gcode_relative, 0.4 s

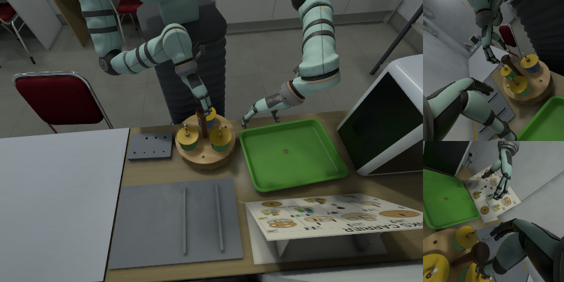R 384 -47 248, 0 0 -100, 99 16 0, 56, tips 12 5 104, 20 74 105, 6 74 105. L 525 93 267, 0 0 -100, 23 97 0, 81, tips 13 10 103, 17 -88 105, 3 -90 106. Base. Camera 829 -149 756, -51 14 -85, 34 94 -4

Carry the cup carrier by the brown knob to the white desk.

T1 G91 G1 X1.0 Y-0.1 Z-21.5 A0.0 B0.0 C0.0 S56.4
